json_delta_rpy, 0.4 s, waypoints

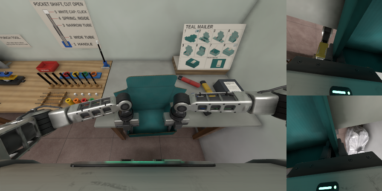R 262 -155 797, -21 -2 -98, 5 -100 1, 21. L 246 73 793, -33 -2 -94, 6 -100 1, 9. Base. Head 0 55. Camera 112 0 1325, 57 0 -82, 0 -100 0

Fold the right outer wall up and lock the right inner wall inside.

{"right": {"position": {"x": 0.0, "y": -4.9, "z": -3.1}, "rotation": {"roll": -2.4, "pitch": 0.0, "yaw": -0.5}, "grip": 0.08}, "left": {"position": {"x": -0.3, "y": 0.9, "z": 0.2}, "rotation": {"roll": 0.3, "pitch": 0.5, "yaw": -0.1}, "grip": 0.07}, "base": {"forward": 0.9, "left": 0.0, "turn_left": 0.0}, "head": {"pan": -0.1, "tilt": -0.1}}
